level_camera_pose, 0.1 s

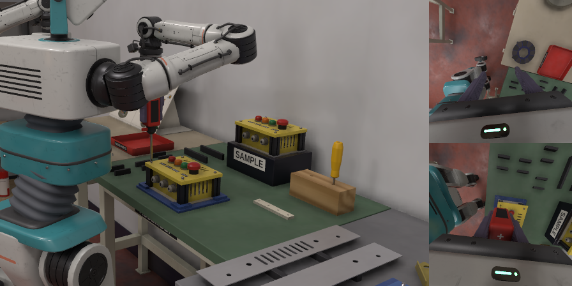R -174 372 1567, 1 100 0, 80 -1 59, 42. L -510 319 1755, 0 100 0, 50 0 87, 84. Base. Camera 598, 1 27 96, 100 -3 0
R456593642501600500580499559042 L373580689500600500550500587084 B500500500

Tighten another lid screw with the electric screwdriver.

R457595642500600500580500559032
